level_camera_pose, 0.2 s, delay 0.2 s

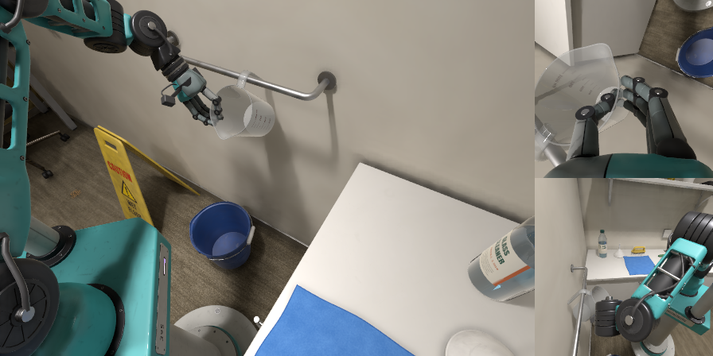R -174 444 544, 49 84 -25, -83 54 16, 0, tips 0 -10 122, 19 3 123, 0 4 123, -19 4 123. Camera 570, -8 79 61, 100 10 0
R457611386549584475417554516000t500500500i500500500m500500500r500500500

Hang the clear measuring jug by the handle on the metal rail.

R456611386550583476417554517002t500499499i500502499m500503500r500503500
